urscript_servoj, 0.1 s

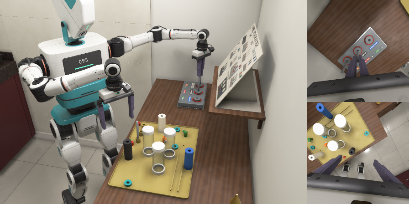R joints 95 7 -74 70 -91 107 -117, 508 -15 252, 0 0 -100, 0 -100 0, 128. L joints 90 100 -83 71 88 -97 -24, 263 713 170, 0 -1 -100, 9 -100 1, 10. Torso joints 389. Base. Camera 1443 -470 985, -70 48 -53, 58 82 -1
servoj([1.6535, 0.1268, -1.2973, 1.2133, -1.5932, 1.8651, -2.0465]) # right
rq_move(0) # right
servoj([1.5657, 1.7528, -1.4480, 1.2393, 1.5383, -1.6855, -0.4202]) # left
rq_move(234) # left
set_torso([0.389])
set_base([0.000, 0.000, 0.0000])

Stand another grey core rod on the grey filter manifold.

servoj([1.5606, 1.7518, -1.4579, 1.2391, 1.5442, -1.6718, -0.4189]) # left
rq_move(255) # left
set_base([0.000, 0.000, -0.0005])
